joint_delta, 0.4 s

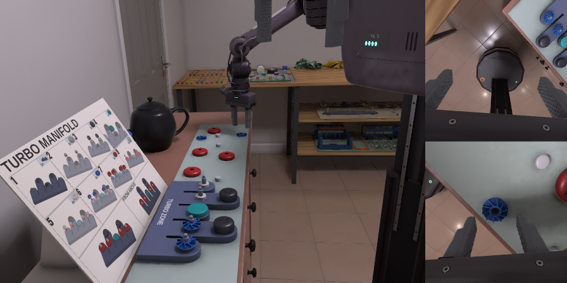R joints 82 135 -115 103 -58 -1 42, 66 -600 52, 0 0 -100, 25 -97 0, 51. L joints 147 9 -131 82 -74 59 151, 506 85 435, 0 0 -100, 0 -100 0, 110. Torso joints 875. Camera 861 425 475, -51 -79 -35, -83 56 -5

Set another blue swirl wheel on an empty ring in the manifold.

R512484467484524494499500 L500498500499500501500500
